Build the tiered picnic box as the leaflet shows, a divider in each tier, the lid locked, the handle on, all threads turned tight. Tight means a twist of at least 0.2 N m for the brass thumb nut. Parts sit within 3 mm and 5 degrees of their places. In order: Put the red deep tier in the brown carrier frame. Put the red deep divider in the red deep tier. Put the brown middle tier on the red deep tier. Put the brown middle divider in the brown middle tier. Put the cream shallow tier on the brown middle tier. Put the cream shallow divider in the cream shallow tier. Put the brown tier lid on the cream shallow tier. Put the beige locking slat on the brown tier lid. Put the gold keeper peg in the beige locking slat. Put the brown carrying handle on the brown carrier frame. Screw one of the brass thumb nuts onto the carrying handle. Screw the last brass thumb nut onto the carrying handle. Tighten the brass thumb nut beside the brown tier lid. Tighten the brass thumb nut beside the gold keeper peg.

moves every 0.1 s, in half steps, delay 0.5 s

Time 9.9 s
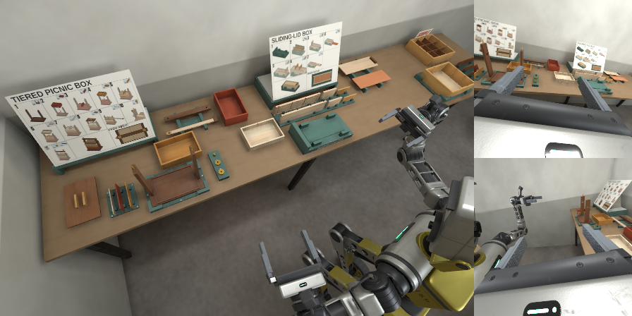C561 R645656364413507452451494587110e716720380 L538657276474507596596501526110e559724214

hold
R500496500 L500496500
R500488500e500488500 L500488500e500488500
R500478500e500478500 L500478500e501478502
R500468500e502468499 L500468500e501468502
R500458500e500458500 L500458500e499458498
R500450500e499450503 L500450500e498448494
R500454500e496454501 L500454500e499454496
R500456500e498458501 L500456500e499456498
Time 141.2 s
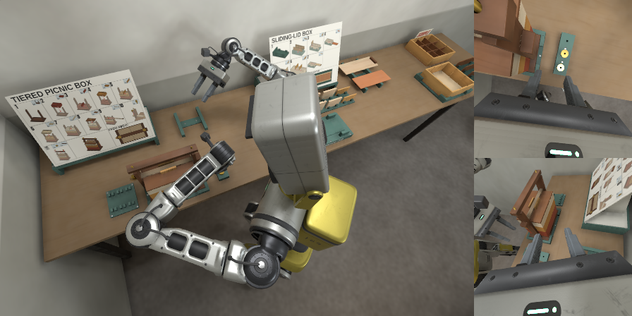C561 R472664404445557439425500567045e564668429 L491700352486595529590500543044e450655279

L496532508491490493500
L498516505497496497500
L499506503
hold
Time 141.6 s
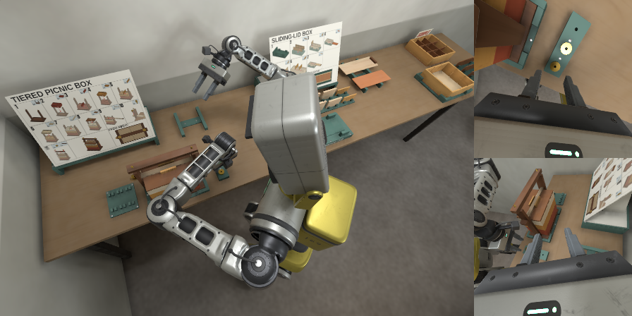C561 R472664406446557438424500565045e564668430 L495717357494599508579500562044e457665293

L500500500500500500500
hold
hold
L504508499
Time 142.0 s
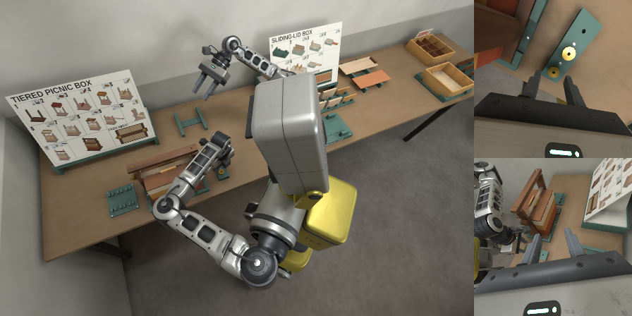C561 R472664406446557438425500566045e564668430 L494725359500600500573500569044e460669296

L506520500
L504532501499498498500
L502538499
L500532500
L500522500
L500510500
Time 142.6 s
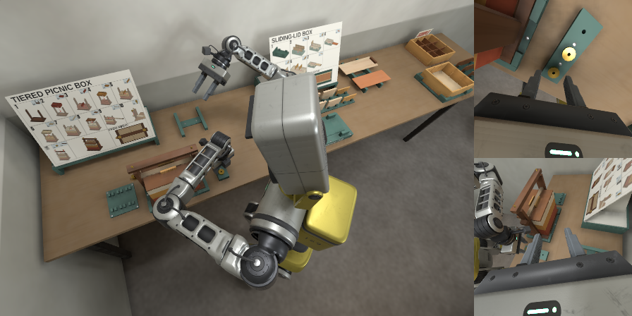C561 R472664406446557438425500566045e564668430 L494726359500600500572500569044e460670296

hold
hold
L500500500500500500460
L500500500500500500460
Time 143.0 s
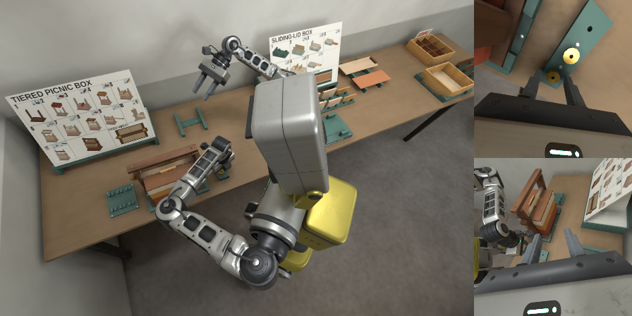C561 R472664406446557438425500566045e564668430 L495733359501600500572500570044e461673295

L500500500500500500460
L500500500500500500490
L500494500500500500490
L498482501500500500490
L500462500
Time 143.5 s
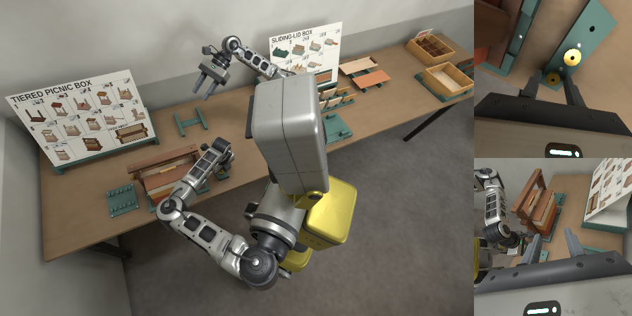C561 R472664406446557438425500566045e564668430 L495734359500600500572500570044e461674295

L502442499
L506422498500498500500
L509406495500496500500
L511402488500490500500
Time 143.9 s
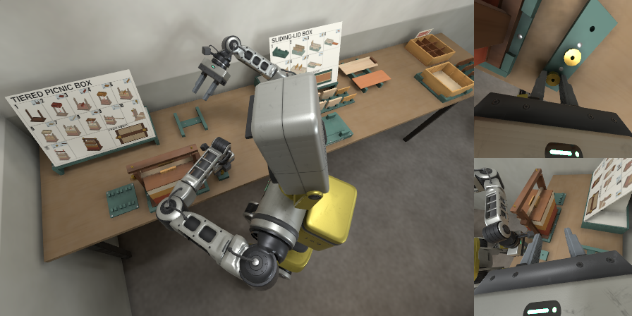C561 R472664406446557438425500566045e564668430 L495734359500600500572500570025e461674295

L507410478498480501500
L492422465498468501500e483448481
L469432454500456500500e468440452
L447440446499448498500e466450433
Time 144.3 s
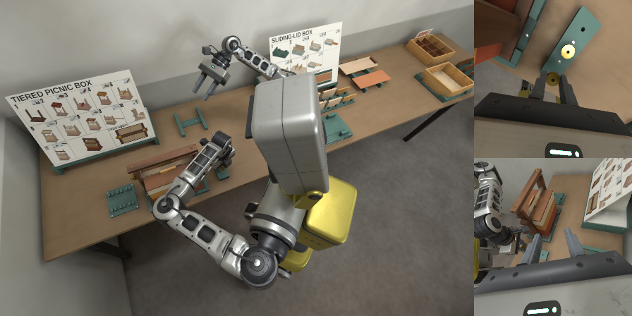C561 R472664406446557438425500566045e564668430 L495724359500600500572500570025e460668296

L434446445499444498500e469446424
L427448449498444501500e475446424
L422450453498444501500
L418450459500444500500
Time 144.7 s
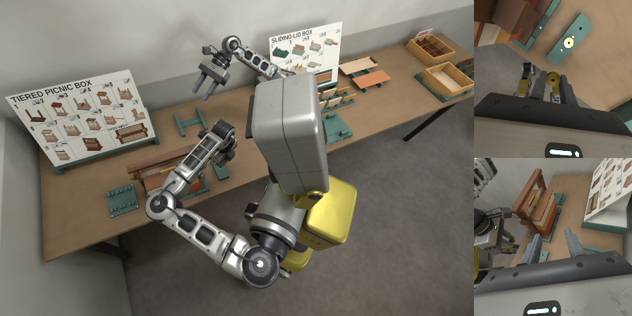C561 R472664406446557438425500566045e564668429 L496702354500600500560500580025e457657294

L415448464500444500500e495454438
L414446473498442501500e502446451
L416444483500442500500
L414446492500442500500e508460480
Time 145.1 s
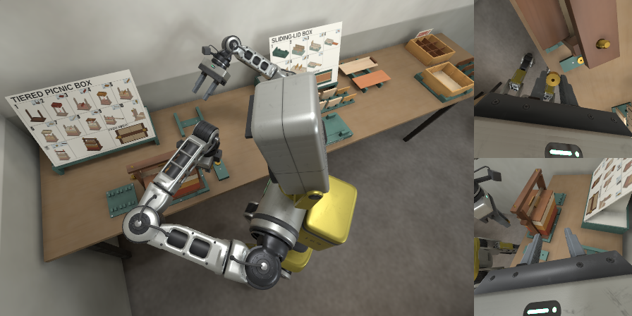C561 R472664406446557438425500566045e564668429 L483690342500600501523500597025e450646279

L413446499498440501500e513452495
L415452504498440501500
L414464509501442502500
L413484507501442502500
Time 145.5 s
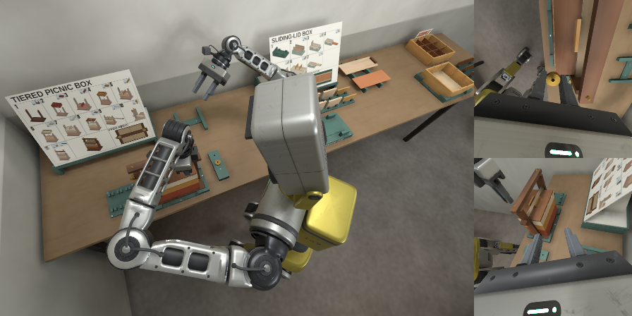C561 R472664406446557438425500566045e564668430 L467680335500600500486500599025e449637266

L416504502501444502500
L425518499501452502500
L441526495500462500500
L460526495498474501500
